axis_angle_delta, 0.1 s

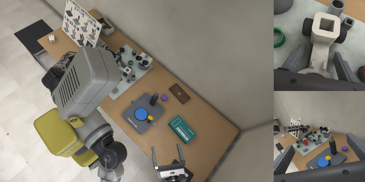R 253 -348 360, 55 83 -7, 83 -56 -1, 110. L 500 285 23, 22 -67 -71, -95 -31 0, 62. Base. Camera 45 -296 1170, 33 28 -90, 75 -65 7

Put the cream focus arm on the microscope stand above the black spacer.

right position: 0.0 0.0 0.0
left position: 0.0 0.0 0.1; gripper: 2.2
base: 0.0 0.0 0.0
